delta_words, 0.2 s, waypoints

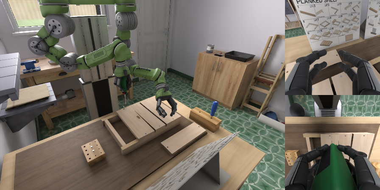R -123 448 832, 5 100 -1, 81 -3 59, 18, tips 21 -16 144, 18 18 146, -18 16 145, -18 -17 145. L 140 516 650, 19 58 -79, -97 0 -23, 30, tips 18 23 147, 18 -23 147, -18 -23 147, -18 23 147. Base. Camera 700, -1 52 86, 100 1 0

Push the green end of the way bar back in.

R left 10 down 11 away 9 tipaway 1 tipleft 1 close 15t497535477i500447458m500450458r500551458 L right 0 open 1t500500500i500500501m500500500r500500500 B500500500
